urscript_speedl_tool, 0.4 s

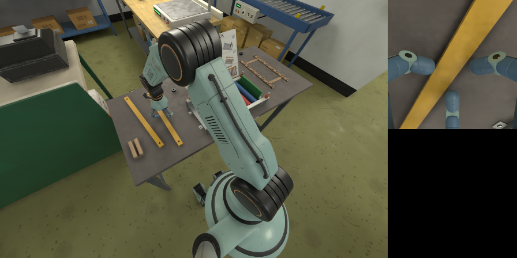R -184 633 464, 1 100 0, 85 0 53, 46, tips 0 -31 133, 27 15 133, -27 16 133. Base. Head -31 60. Camera 645, 0 87 50, 100 0 0

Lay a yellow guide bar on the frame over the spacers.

speedl(in_tool([0.000, 0.000, 0.024, 0.00, 0.00, 0.00]), a=5)
rq_move(174)
set_thumb([0.000, 0.000, 0.000])
set_index([0.000, 0.000, 0.000])
set_middle([0.000, 0.000, 0.000])
set_base([0.000, 0.000, 0.000])
set_head([0.00, 0.00])
